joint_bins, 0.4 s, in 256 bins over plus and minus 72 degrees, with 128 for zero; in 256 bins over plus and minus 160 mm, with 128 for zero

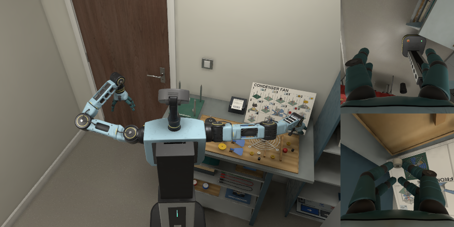R joints 59 95 -87 50 -68 36 88, 328 -843 77, 38 -43 -82, 74 67 -1, 15, tips 19 -15 131, 19 16 131, -19 9 128, -19 -10 128. L joints 122 80 -87 121 -66 116 -43, 339 321 314, 0 0 -100, 0 -100 0, 112, tips 19 66 131, 19 -66 131, -19 -66 131, -19 66 131. Torso joints 732. Base. Camera -943 -9 1457, 73 2 -69, -1 -100 -4

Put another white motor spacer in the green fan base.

128 129 129 130 126 128 130 0 128 128 128 128 128 128 128 128 128 128 128 128 128 128 128 128 128 128 128 255 128 128 128 128 128 128 128 128 128 128 128 128 128 128 128 128
